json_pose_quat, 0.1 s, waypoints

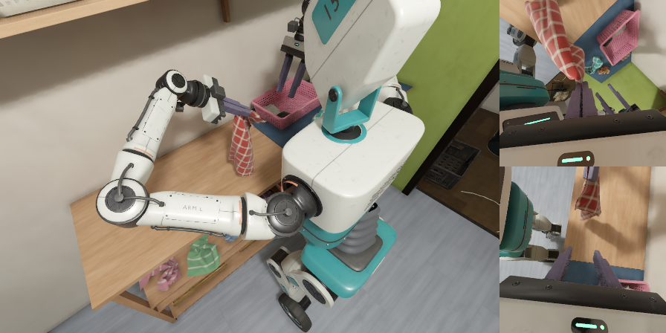R 381 -139 331, 3 42 -91, 100 -7 0, 50. L 387 48 340, -11 -76 -64, 81 -44 39, 2. Base. Camera -118 419 773, 54 -38 -75, -66 -75 -9
{"right": {"position": [0.381, -0.139, 0.331], "rotation": [0.149, -0.713, -0.667, -0.158], "gripper": 0.050}, "left": {"position": [0.387, 0.048, 0.340], "rotation": [0.351, 0.815, 0.396, -0.235], "gripper": 0.002}, "base": [0.000, 0.000, 0.000]}

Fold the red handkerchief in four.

{"right": {"position": [0.381, -0.139, 0.330]}, "left": {"position": [0.385, 0.048, 0.340], "rotation": [0.387, 0.715, 0.475, -0.336], "gripper": 0.000}}
